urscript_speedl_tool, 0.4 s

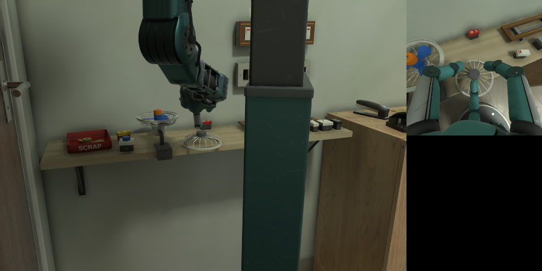R -12 254 1115, 8 61 79, 83 39 -39, 44, tips 0 -31 153, 26 15 152, -27 15 153. Base. Camera 365, 0 28 96, 100 1 0

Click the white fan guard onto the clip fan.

speedl(in_tool([-0.019, 0.009, 0.046, -0.46, -0.82, 0.00]), a=5)
rq_move(179)
set_thumb([0.000, 0.000, 0.000])
set_index([0.000, 0.000, 0.000])
set_middle([0.000, 0.000, 0.000])
set_base([0.000, 0.000, 0.000])
